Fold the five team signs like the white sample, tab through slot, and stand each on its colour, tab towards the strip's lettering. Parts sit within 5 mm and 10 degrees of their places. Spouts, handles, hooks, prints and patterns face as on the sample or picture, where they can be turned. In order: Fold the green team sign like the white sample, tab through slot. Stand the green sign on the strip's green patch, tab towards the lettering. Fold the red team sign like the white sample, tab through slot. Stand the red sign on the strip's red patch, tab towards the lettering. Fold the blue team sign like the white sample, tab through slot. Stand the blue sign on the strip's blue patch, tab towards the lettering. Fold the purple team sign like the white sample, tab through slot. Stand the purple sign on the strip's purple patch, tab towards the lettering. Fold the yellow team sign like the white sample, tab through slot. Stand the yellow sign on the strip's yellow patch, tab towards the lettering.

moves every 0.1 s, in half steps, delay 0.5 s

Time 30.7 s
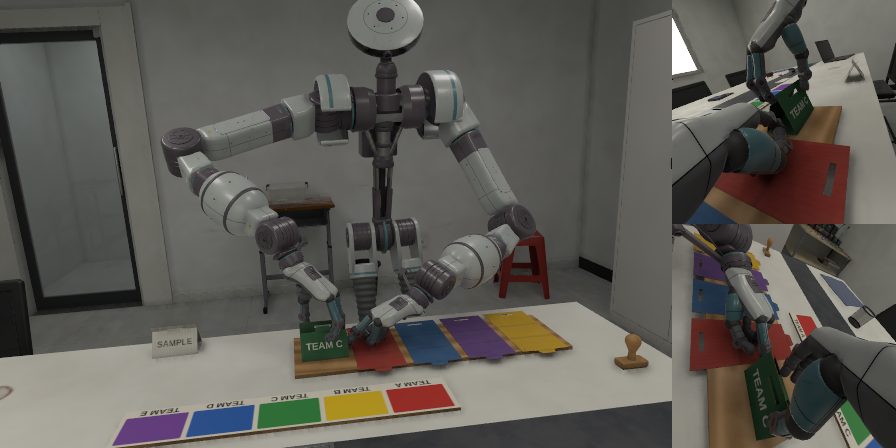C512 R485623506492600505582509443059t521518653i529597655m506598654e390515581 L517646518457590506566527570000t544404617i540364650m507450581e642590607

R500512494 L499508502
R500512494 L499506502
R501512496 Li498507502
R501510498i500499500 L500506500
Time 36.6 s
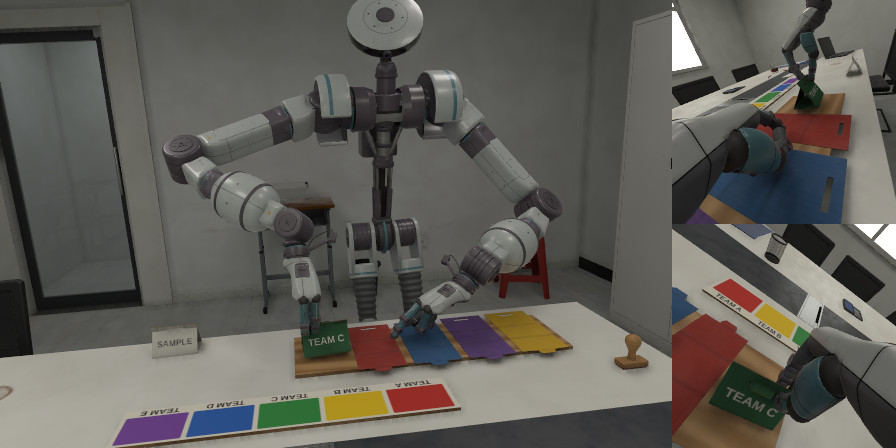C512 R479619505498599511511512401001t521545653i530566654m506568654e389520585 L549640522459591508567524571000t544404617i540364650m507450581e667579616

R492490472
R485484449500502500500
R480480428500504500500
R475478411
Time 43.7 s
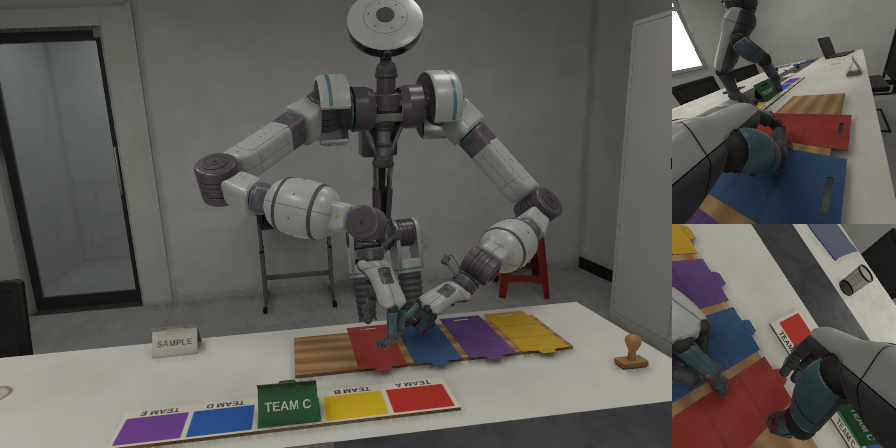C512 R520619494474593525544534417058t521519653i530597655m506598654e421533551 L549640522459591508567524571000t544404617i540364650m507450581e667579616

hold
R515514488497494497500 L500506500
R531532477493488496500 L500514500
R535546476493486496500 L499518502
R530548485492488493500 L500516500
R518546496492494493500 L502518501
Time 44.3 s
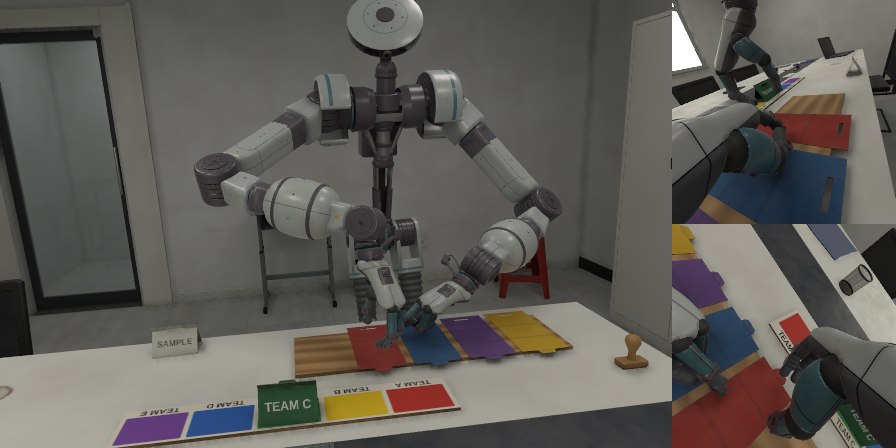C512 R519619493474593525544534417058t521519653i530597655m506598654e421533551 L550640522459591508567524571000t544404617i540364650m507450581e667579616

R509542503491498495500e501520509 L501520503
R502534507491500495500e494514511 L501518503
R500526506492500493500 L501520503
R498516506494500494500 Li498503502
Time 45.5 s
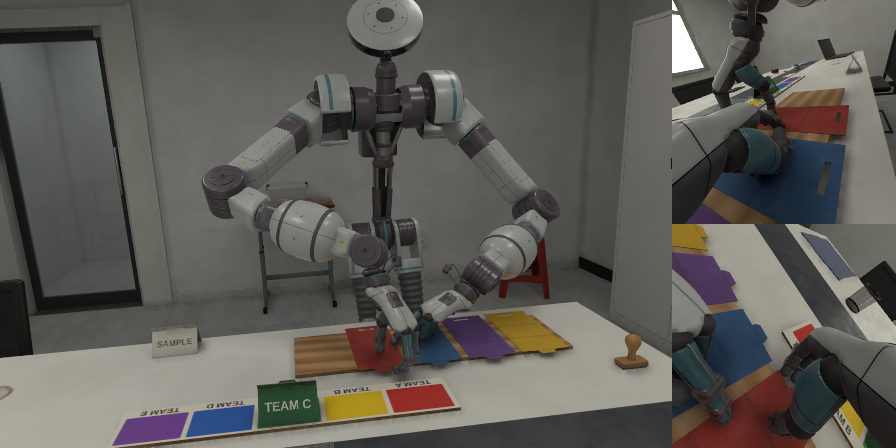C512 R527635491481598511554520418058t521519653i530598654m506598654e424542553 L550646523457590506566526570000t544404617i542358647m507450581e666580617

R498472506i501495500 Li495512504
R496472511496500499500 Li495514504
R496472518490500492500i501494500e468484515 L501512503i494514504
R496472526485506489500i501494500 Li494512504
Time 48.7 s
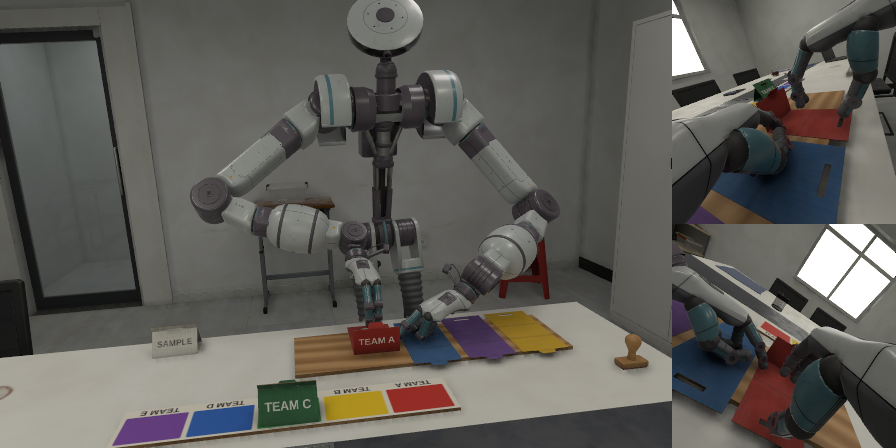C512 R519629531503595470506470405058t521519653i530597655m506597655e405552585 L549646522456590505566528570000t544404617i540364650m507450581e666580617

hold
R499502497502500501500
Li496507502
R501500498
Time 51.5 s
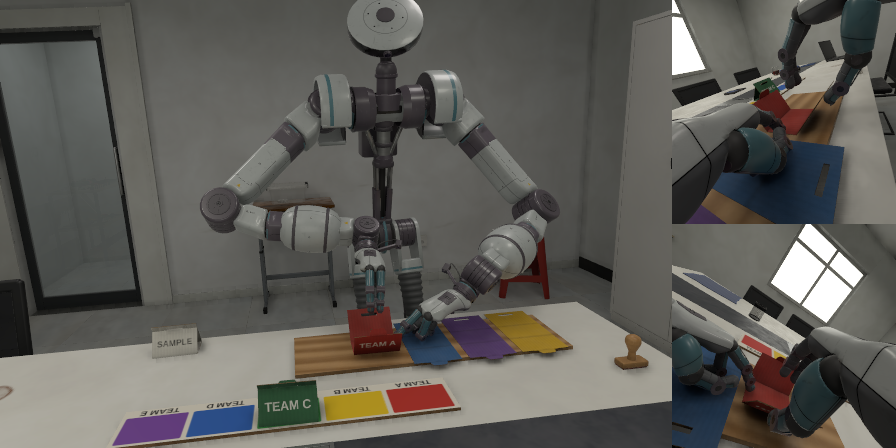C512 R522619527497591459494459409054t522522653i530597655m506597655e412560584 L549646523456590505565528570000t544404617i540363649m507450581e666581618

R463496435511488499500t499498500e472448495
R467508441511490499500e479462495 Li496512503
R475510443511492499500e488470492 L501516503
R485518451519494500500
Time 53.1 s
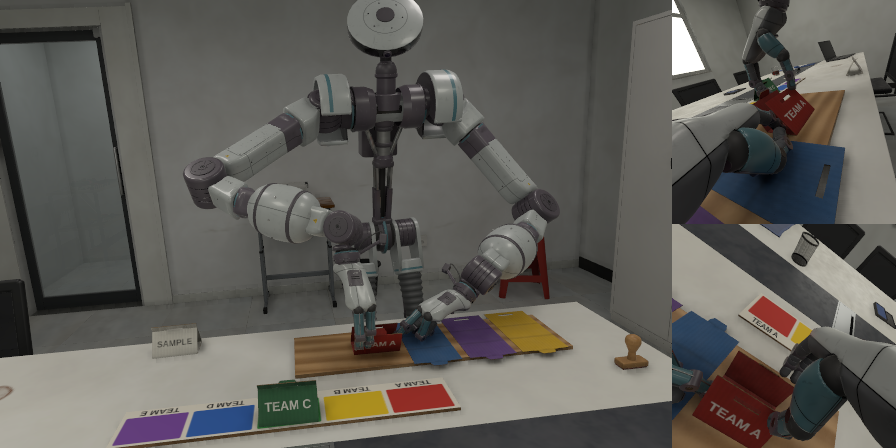C512 R510623499496597524515525404058t521518653i530597655m506597655e409536565 L549646523456590505565528570000t544404617i540364649m507450581e665580618

R509500522492462493500
R508500520492462493500
R511502518494460492500
R508504513494462492500i500501500e491480503 Li495511504
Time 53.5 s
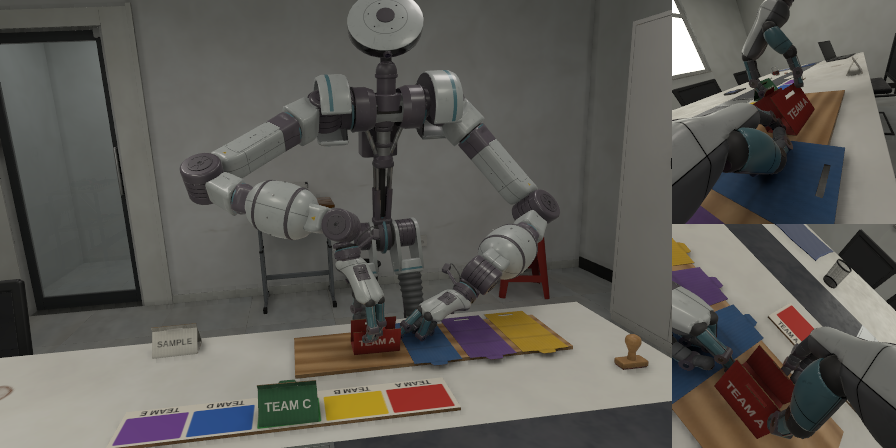C512 R513622505490598520542522412058t521518654i530597655m506597655e407533565 L549646523456590505565528570000t544404617i540364650m507450581e666581618

R506504508496464492500
R503502503497478495500
hold
hold
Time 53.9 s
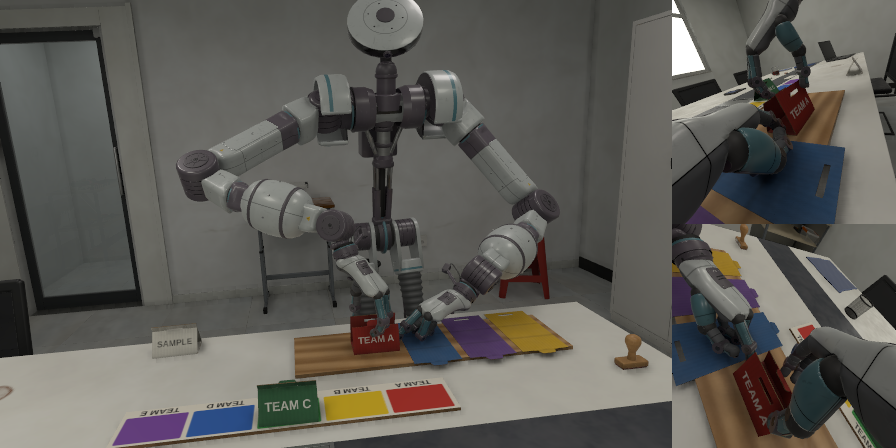C512 R515621510490599510566515426058t522519654i530597655m506597655e403531568 L549646523456590505565528570000t544404617i540364650m507450581e666581618

hold
R502508501500498500500 Li496511503
R504516501i500499500
R503518499i500499499
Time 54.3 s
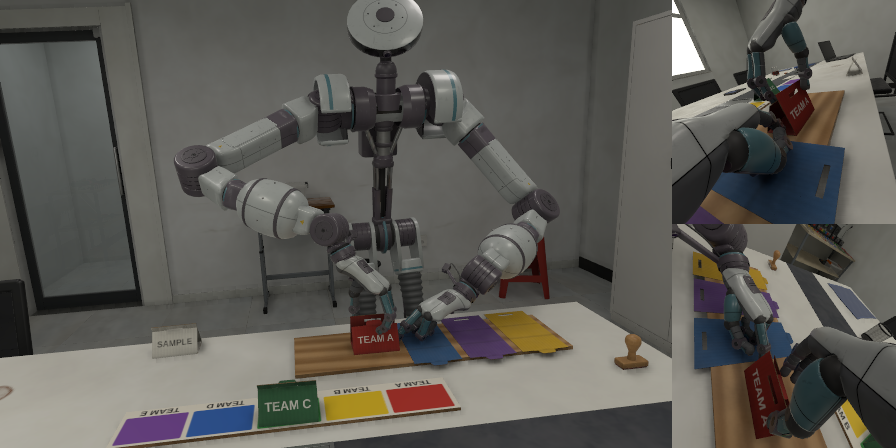C512 R516622511492600506580510441058t522519654i530598655m506597655e402528568 L549645523456590505566528570000t544404617i540364650m507450581e665580618

R502514494 Li496510503
R500512494 L501514503
R500512494t499500499 L499514502
R500512494 L499512502
R500512494 L499510502
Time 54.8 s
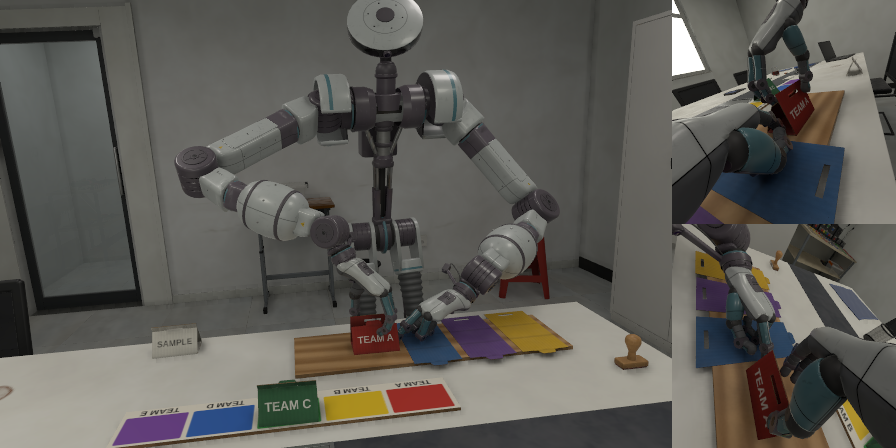C512 R517624512492600506581510442058t522519654i530597655m506597655e402529568 L549646523456590505566528570000t544404617i540364650m507450581e665580618

R500512494i500500501 L501510503
R499512496 L501508503i497509503
R501510498i500500501 L501508503i498509503
R501510498 L501506503
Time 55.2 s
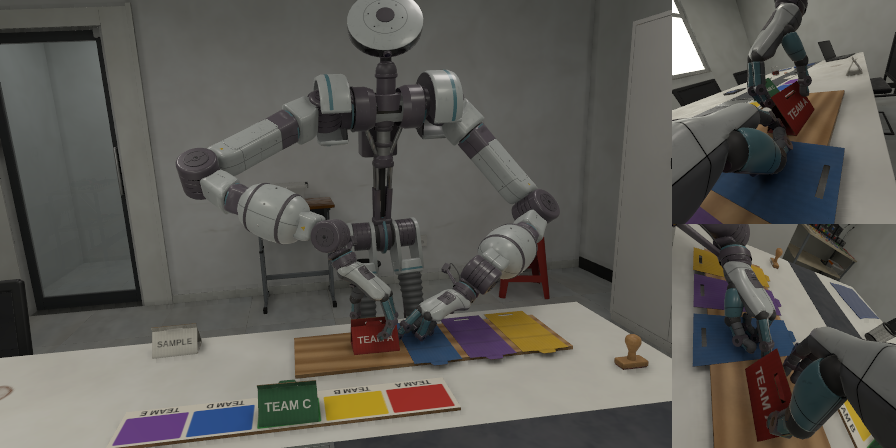C512 R517626510492600506581510442058t521519653i530597654m506597655e403530568 L549645523457590505566528570000t544404617i540365650m507450581e665581618

Li498508503
hold
Li499508503
Rt499502501i501499500 Li499507503
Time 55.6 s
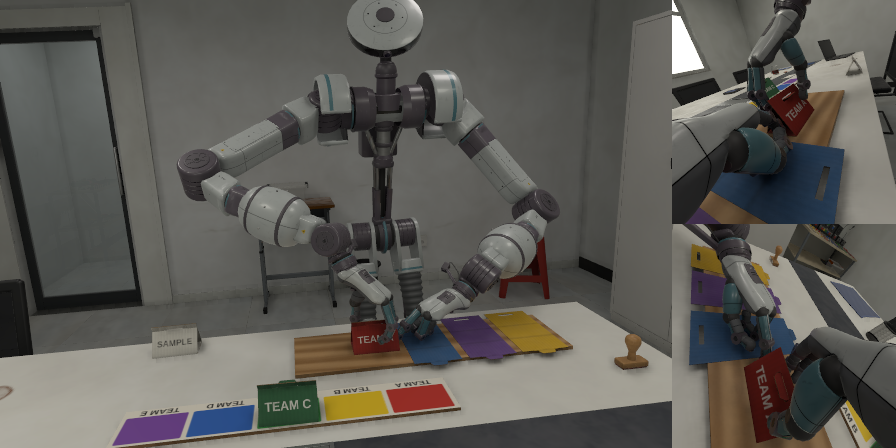C512 R517628510492600506581510442058t521518653i530597655m506597655e404531567 L549645523457590506566527570000t544404617i539365650m507450581e665580618

R500504500502502501500
R496496501502516501500 Li499507502
R492490504500530500500t499503500 L499506502i499506502
R491486503500536500500 L501504503
R489484501500538500500t500500499 L501502504
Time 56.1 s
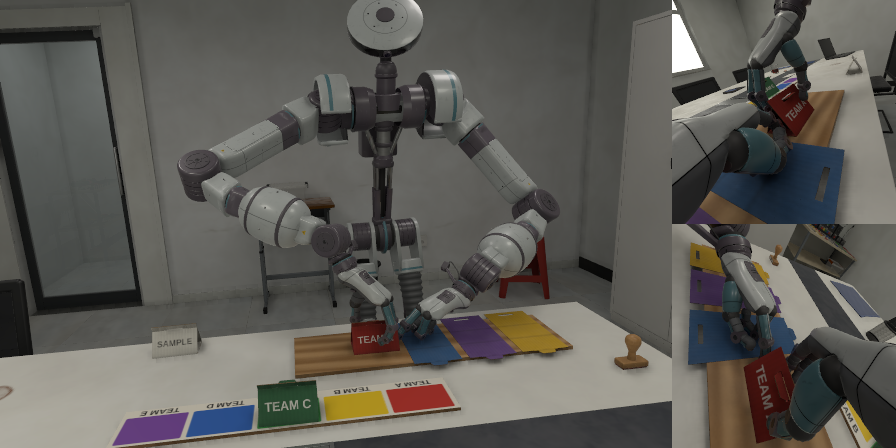C512 R517628509492600506581510442059t522517653i530598655m506597655e404531567 L549645523458590506566526571000t544404617i539365650m507450581e665580617

R487486500500540500500t500499500i499500500 L501500503i499505501
R487490500501540503500t500502500i499498500m500498500e497508509 L501498503
R487492500501540503500t500506500i500494500m500494500e501508504 L502496501
R492492499499540502500t500509500i500491500m500491500 L504494501i499500500
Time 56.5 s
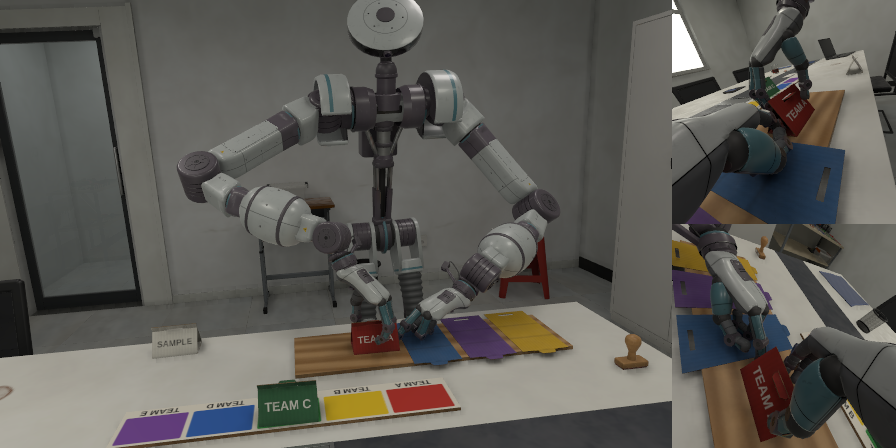C512 R516627510493599507571510430057t521519654i530597655m506597655e403532569 L549645523458590506566526571000t544404617i540366651m507450581e666580617

R492494499502538501500t500511500i500489500m500489500 L508492501i500499500
R494496500502536501500t500511500i500489500m500489500 L518490504i501496499
R494498500499532502500t500510500i500493500m500494500 L536488506i501495498
R495502503501528503500t500503500i500494500m500494500 L554490508
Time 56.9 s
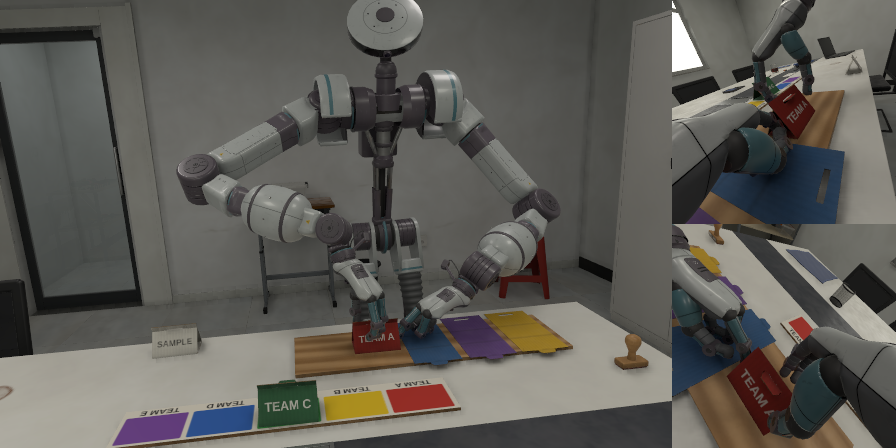C512 R513624510495599510548511413055t521520653i530596655m506596655e402534572 L549644523459591507566525571000t544404617i539369651m507450581e666580617

R497500501501520503500t500503500i500496500m500496500 L571494507
R500500500499514502500t500503499i500496499m500497499 L582498506
Rt501512497i500491497m500495498 L590500509
R500502500500502500500t500501500i500499500m500499500 L590500509
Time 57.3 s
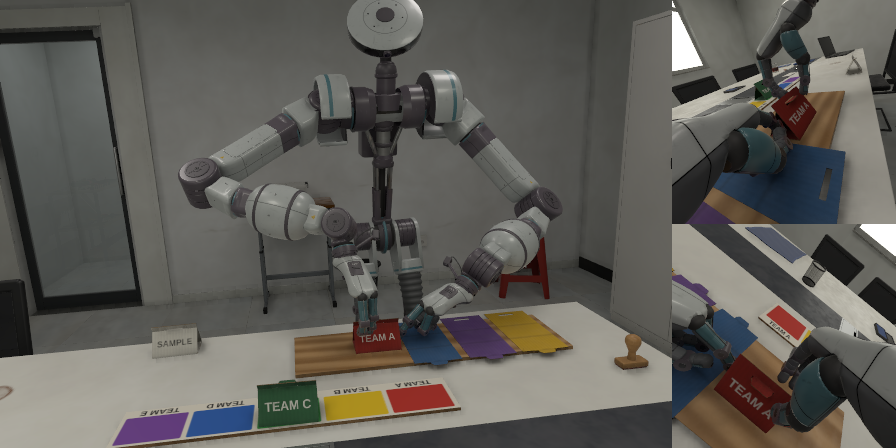C512 R512622509498599511522512403030t521533653i530583655m506583655e403537573 L552642523459591507566524571000t544404617i539367651m507450581e668579618

Rt500504499i500497499m500498499 L577500509500498500500e540468526
Rt500495502i500504502m500502501 L561502506
Rt500497501i500503501 L535502503
hold
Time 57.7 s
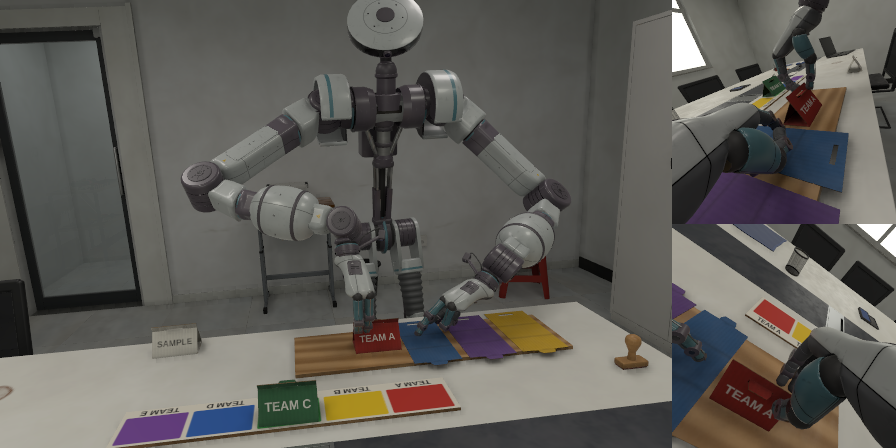C512 R511622510499599512509512401020t521538653i530577654m506578654e405540573 L568640525459591507566524571000t544404617i540364649m507450581e676573622

hold
hold
hold
hold
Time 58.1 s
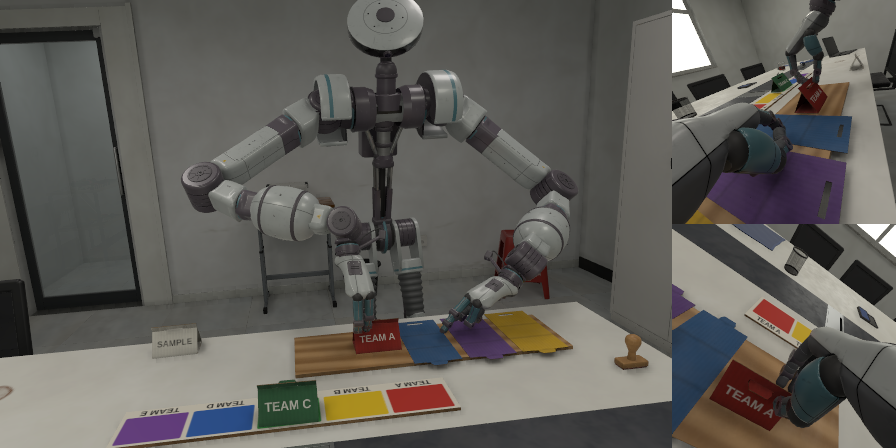C512 R511622510499599512508512401016t522540653i530576654m506577654e405540573 L583640526459591506566525571000t544404617i540364649m507450581e685567628

hold
R501502503
hold
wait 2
Rt500504500i500495500m500496500
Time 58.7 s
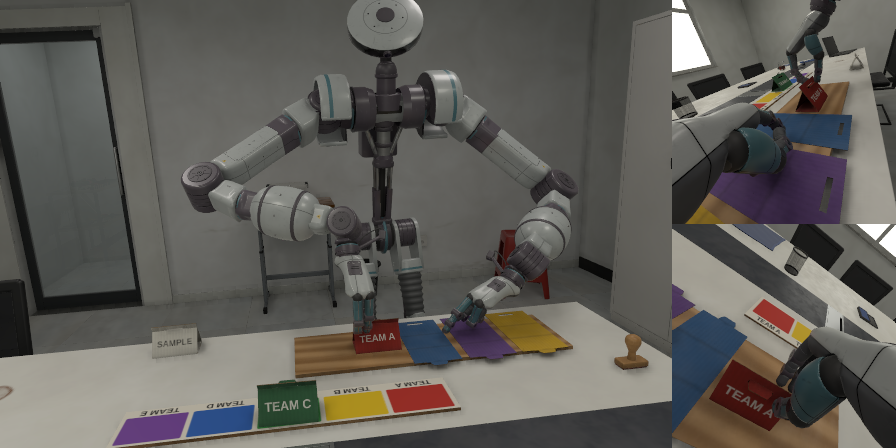C512 R511622510499599512508512401019t521538653i530578655m506578655e405540573 L583640526459591507566524571000t544404617i540364649m507450581e685566628

Rt500506500i500494500m500495500
Ri500493500m500495500
Rt500505500i500493500m500495500
Rt500505500i500493500m500495500
Rt500505500i500494499m500495500
Rt500505500i500497499m500494500
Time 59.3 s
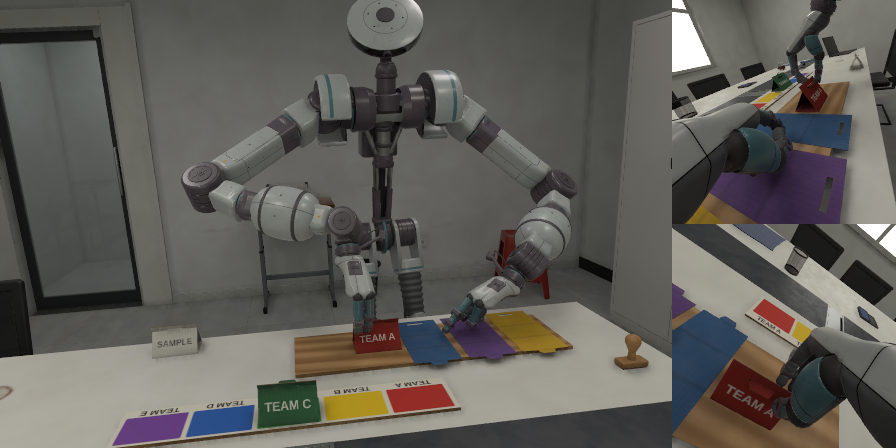C512 R511622510499599512508512401018t521539653i530577655m506577655e405541573 L583640526459591507566524571000t544404617i540364649m507450581e685566628

Rt500502499i500496499m500499500
Rt500503498i500496499m500500499
hold
R500498500i500497499
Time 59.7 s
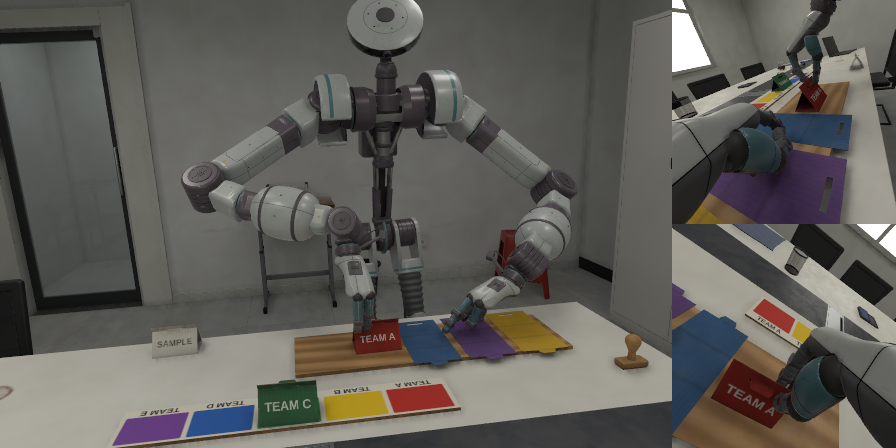C512 R511622510499599512508512401003t522546653i530568655m506571655e405541573 L583640526459591507566524571000t544404617i540364649m507450581e685566628

R500494500
R498486499
R498476499
R500476500
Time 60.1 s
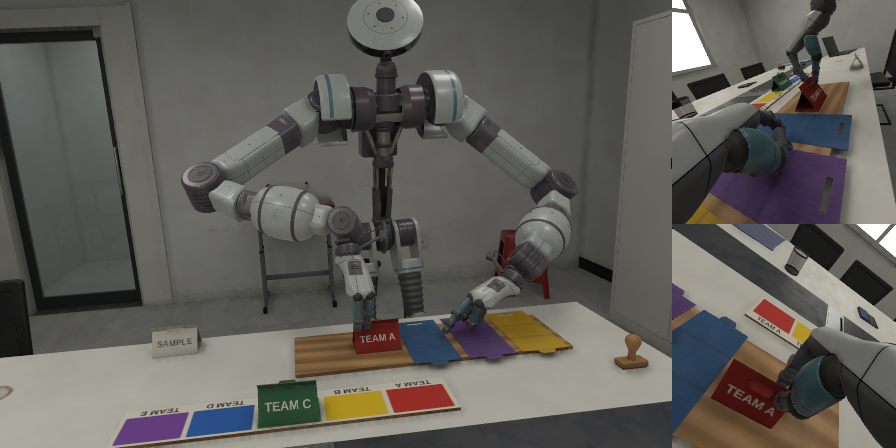C512 R511622510499599512508512401001t521546654i530566655m506568655e405540573 L583640526459591507566524571000t544404617i540364649m507450581e685566628

hold
hold
R501500498
hold
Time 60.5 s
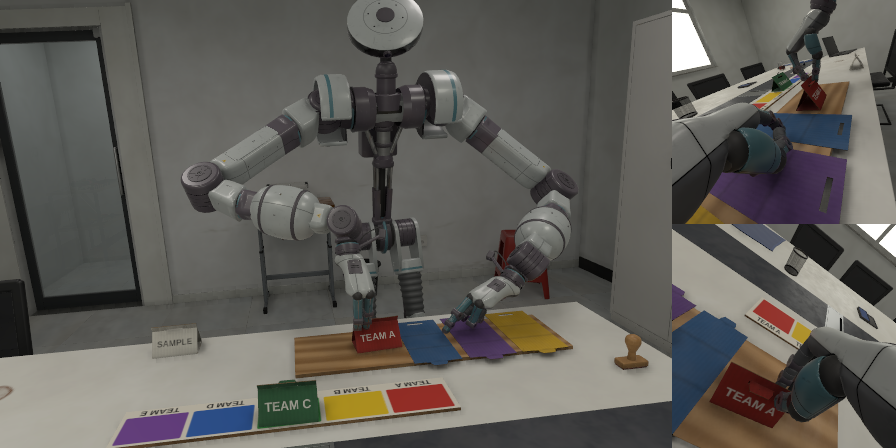C512 R511621510499599512508512401001t521546653i530565655m506569654e404540573 L583640526459591507566524571000t544404617i540364649m507450581e685566628

hold
R506494483e507494485
R513486462502502501500
R521480437
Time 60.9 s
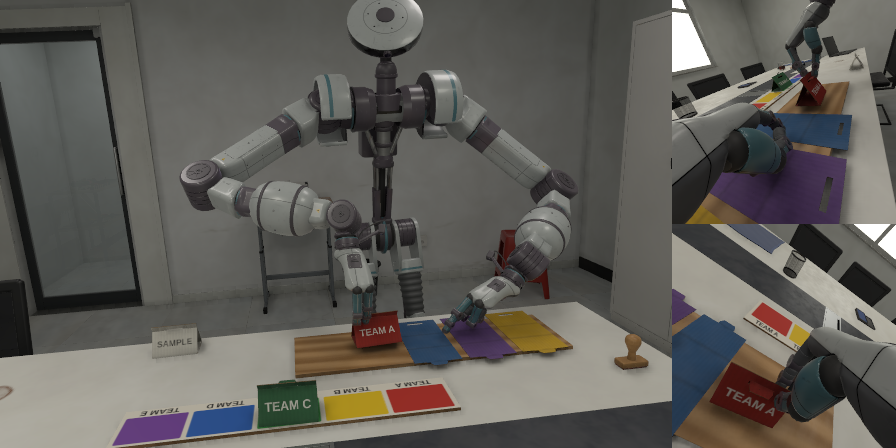C512 R511618510499599512508512401001t521546653i530565655m506569654e404539573 L583640526459591507566524571000t544404617i540364649m507450581e685566628

R526478422502502501500
R529480408500502500500
R531482401500502500500e551504448
R532490399500502500500e558502446
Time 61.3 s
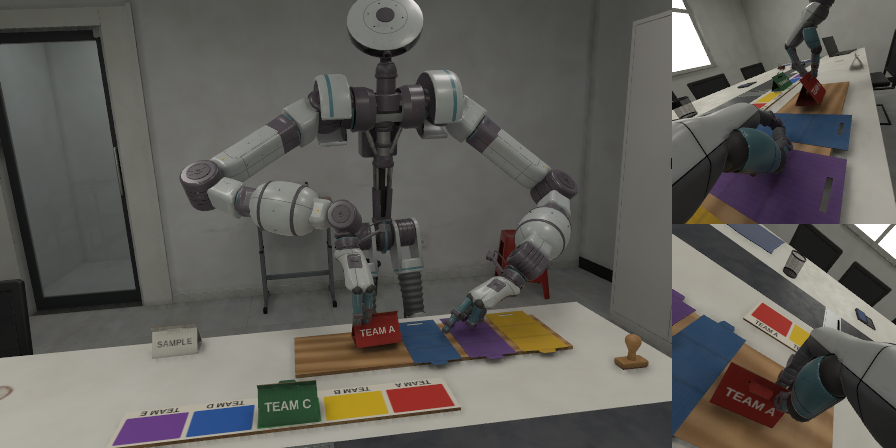C512 R511618509499599512508512401001t521546653i530565655m506569654e404539572 L583640526459591507566524571000t544404617i540364649m507450581e685566628

R533492395500504500500e562504447
R534502398e565510450
R533512401e568512453
R528518410497502501500e564512460
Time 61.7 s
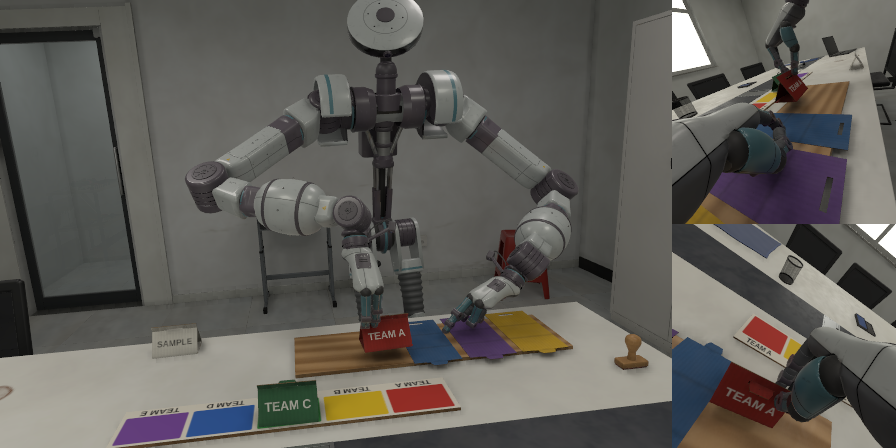C512 R516613493499599513507513401001t521546653i530565655m506569654e412540563 L583640526459591507566524571000t544404617i540364649m507450581e685566628

R523518423t501504499m500499499e557508468
R518520447498504499500
R512514464
R504510482
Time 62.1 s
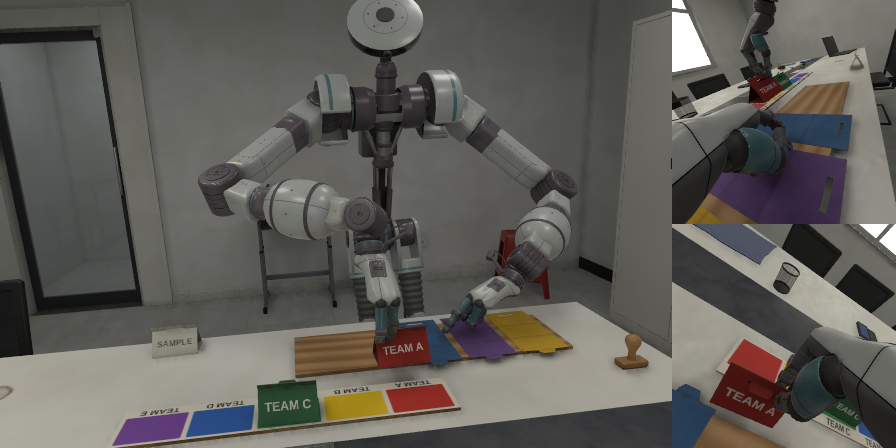C512 R523612472500599515505515401001t521546653i530565655m506569654e425541552 L583640526459591507566524571000t544404617i540364649m507450581e685566628

hold
hold
hold
hold
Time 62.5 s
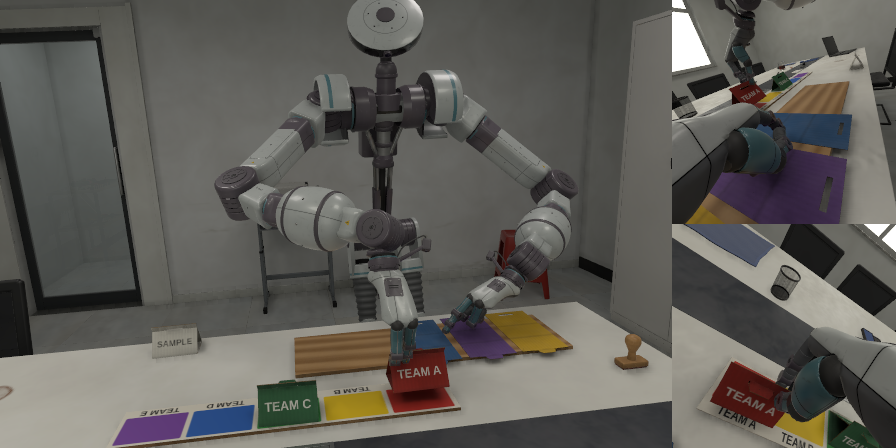C512 R528616455500599515503515401000t521546653i530565655m506569654e437542545 L583640526459591507566524571000t544404617i540364649m507450581e685566628

R499514497502500501500
R499526497
R498528499
R498520499
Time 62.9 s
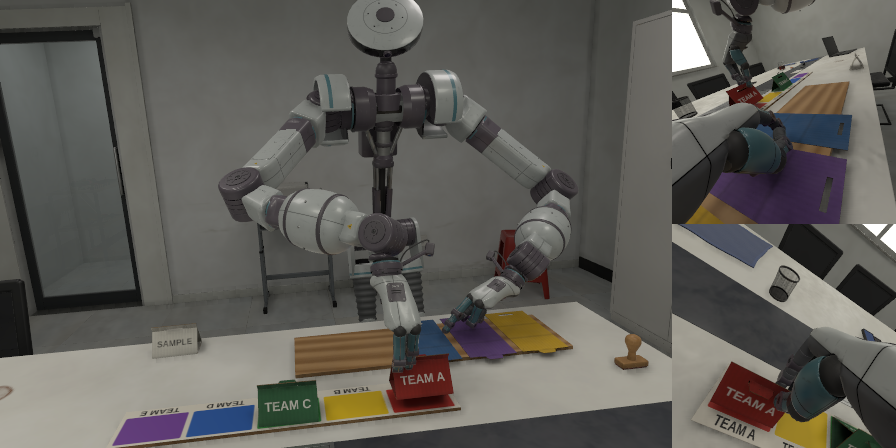C512 R529617453500599514503514401000t521546653i530565655m506569654e439543544 L583640526459591507566524571000t544404617i540364649m507450581e685566628

R501514498
R500512500t501502500i500498500
Rt500501500i500499500
Rt500499500i500501500m500501500
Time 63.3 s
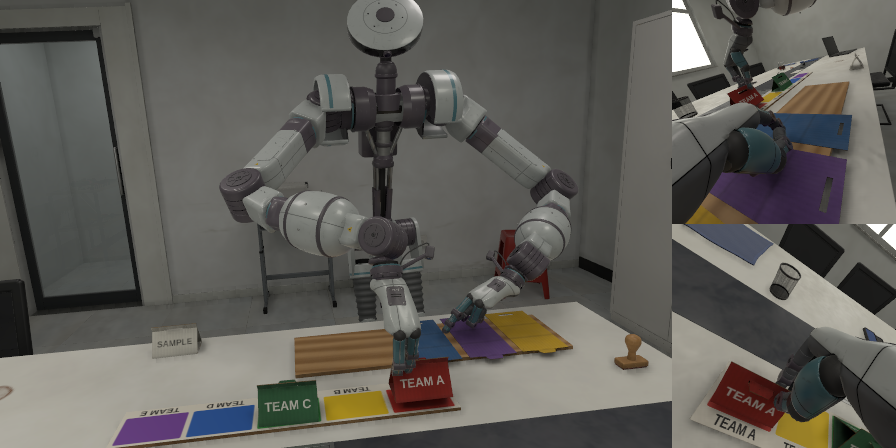C512 R528620453500599515502515401000t521546653i530565655m506569654e440544544 L583640526459591507566524571000t544404617i540364649m507450581e685566628

hold
Rm500502500
R500502500t500499500i500502500m500502500
Rt500497500i500504500m500504500
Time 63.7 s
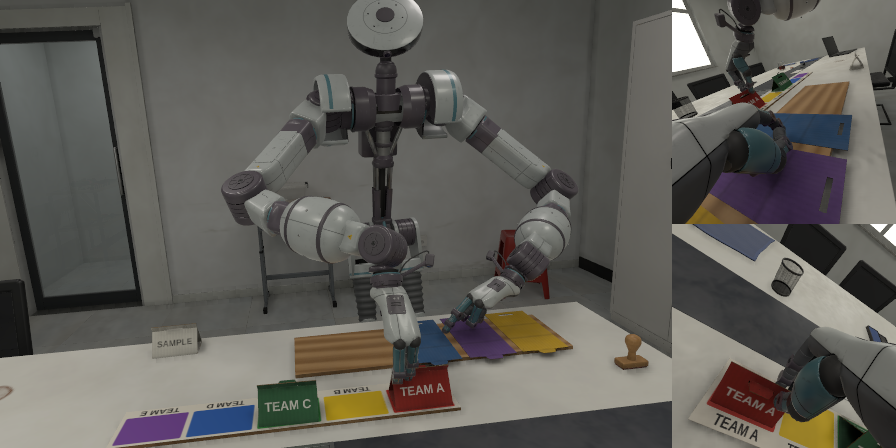C512 R528623453500599515503515401001t522546653i530566655m506568654e441546544 L583640526459591507566524571000t544404617i540364649m507450581e685566628

Rt500493499i500511500m500506500
Rt500494500i500510499m500504501
Rt500497500i500506499
Rt500501501i500501500
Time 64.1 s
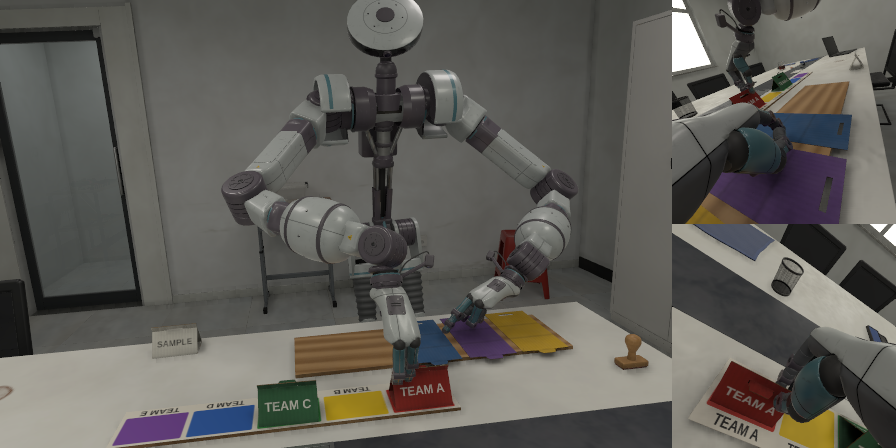C512 R528623453500599515503515401003t521545653i530567655m506570654e441546545 L583640526459591507566524571000t544404617i540364649m507450581e685566628

Rt500502500
hold
Rm500501500
hold
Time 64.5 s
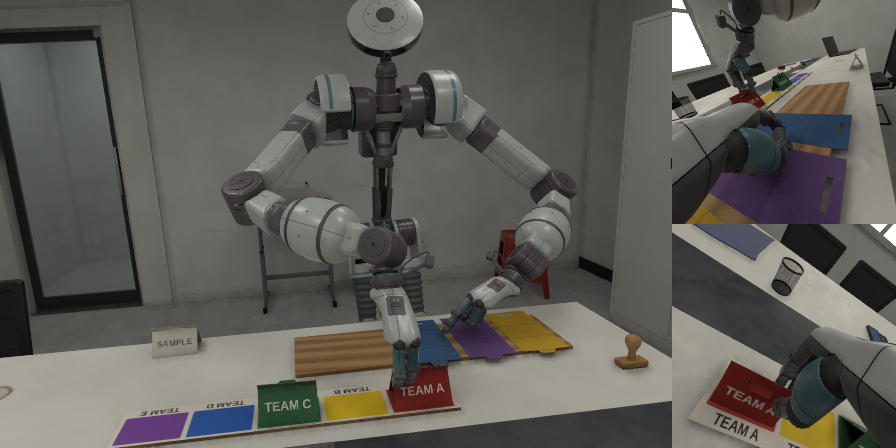C512 R528623453500599515502515401016t521539653i530576654m506575654e441546545 L583640526459591507566524571000t544404617i540364649m507450581e685566628

R500498500t500498500i500501500m500502500
R501492498t500495500i500505500m500505500
R500486494t500491500i500508500m500508500
R501476490t500489500i500510500m500510500
R501468490t500489500i499511500m500511500
R504462495t500489500i499511500m500511500e495480490
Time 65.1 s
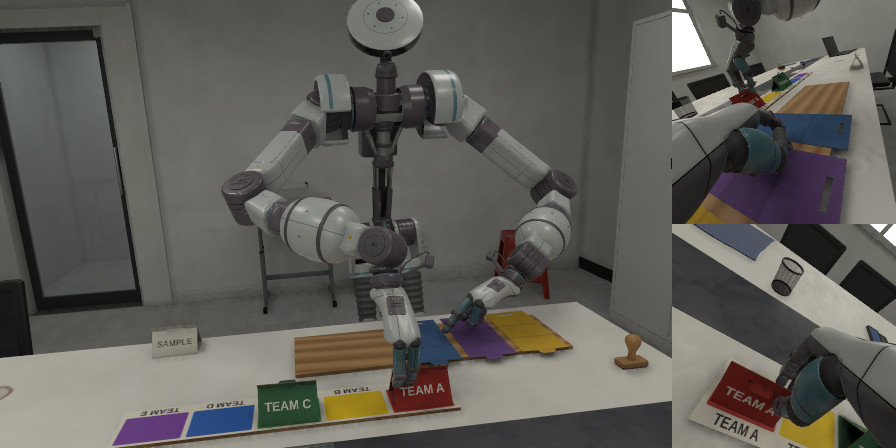C512 R528623453500599515503515401015t521541653i530576655m506576655e441546545 L583640526459591507566524571000t544404617i540364649m507450581e685566628

R504462506502498501500t500490500i500510500m500510500
R513460525503492503500
R522458541504488506500
R533470559504484506500
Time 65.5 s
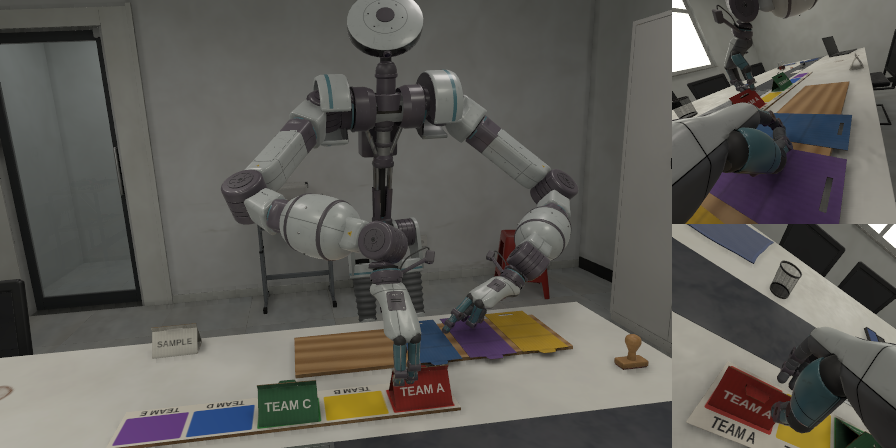C512 R528620451500599515503515401034t521531653i530585655m506585655e441545544 L583640526459591507566524571000t544404617i540364649m507450581e685566628

R539490572507482504500
R543506580509480505500
R544512578508480507500e508502496
R542518575508480507500
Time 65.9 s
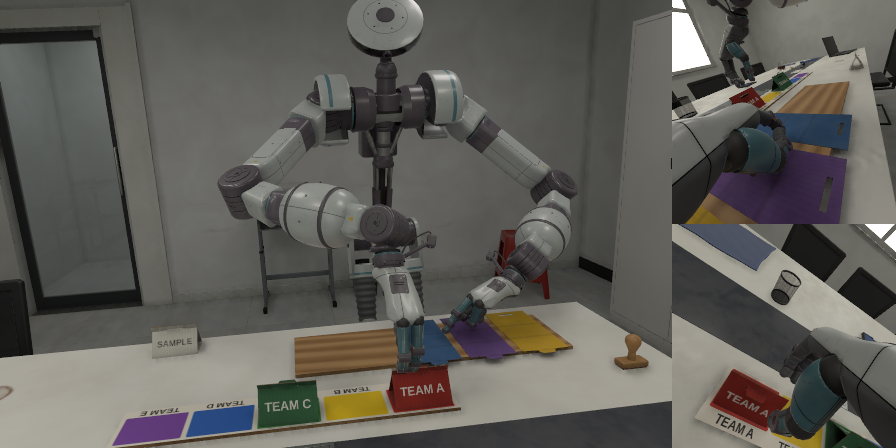C512 R530611454498599516506516401056t521520653i530597655m506597655e439541542 L583640526459591507566524571000t544404617i540364649m507450581e685566628

R542520575508482507500
R542526577509482505500
R541528573509480505500
R535528565508480507500
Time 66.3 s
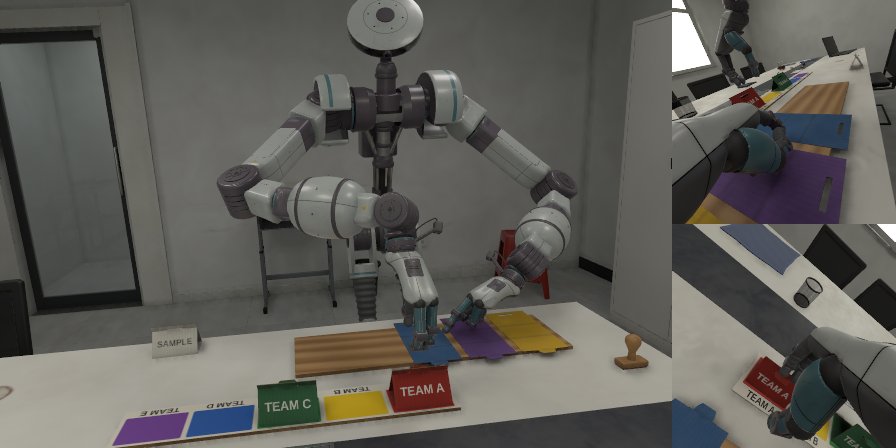C512 R538609470492598519518521404057t521519653i530597655m506597655e439541543 L583640526459591507566524571000t544404617i540364649m507450581e685566628

R530524554506480506500e521506494
R524518542506480506500
R518512529507482504500
R508508515
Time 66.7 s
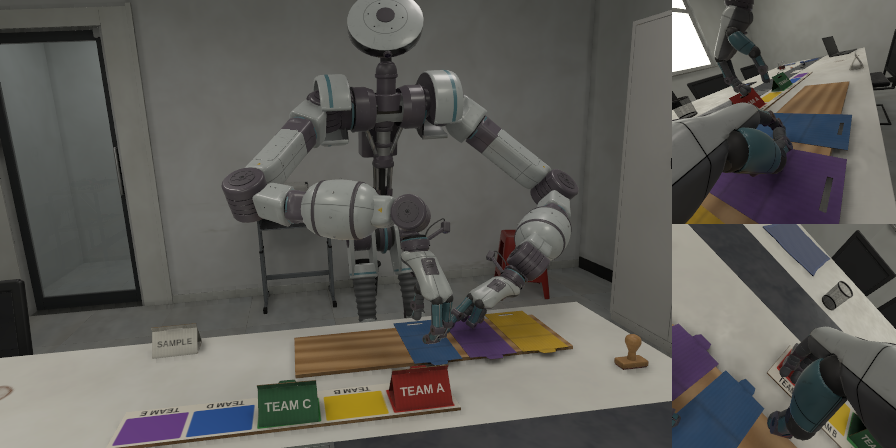C512 R547614485484596523530526408057t521519653i530597655m506597655e441543542 L583640526459591507566524571000t544404617i540364649m507450581e685566628

hold
R499500497502500501500
hold
R502500501500500500500
